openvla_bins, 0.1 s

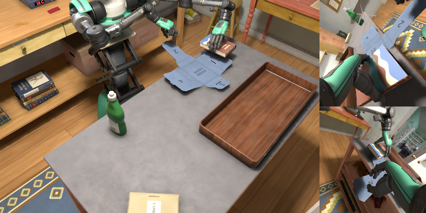R 62 -426 1612, 18 65 74, 96 3 -26, 25, tips 16 29 123, 23 68 125, 6 68 125, -10 41 65, -21 40 58. L 342 -368 1578, 17 76 63, 66 -56 50, 96, tips 16 18 120, 22 -113 119, 5 -112 123, -11 -111 120, -27 -103 103. Base. Camera 1967, 0 -67 -74

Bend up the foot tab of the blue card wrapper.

125 125 130 126 139 136 91 128 128 128 128 128 128 128 128 128 128 128 128 128 128 128 118 140 121 127 131 130 255 128 128 128 128 128 128 128 128 128 128 128 128 128 128 128 128 128 128
